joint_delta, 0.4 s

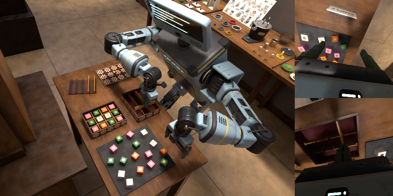R joints 126 6 -92 112 89 -88 108, 373 46 72, 8 0 -100, 3 100 0, 2. L joints 129 72 -84 117 99 -101 45, 435 362 144, 0 -1 -100, 2 100 -1, 110. Torso joints 339. Base. Camera 880 624 968, -45 -50 -74, -82 57 11

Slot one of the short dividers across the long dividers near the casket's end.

R469506492474507513469498
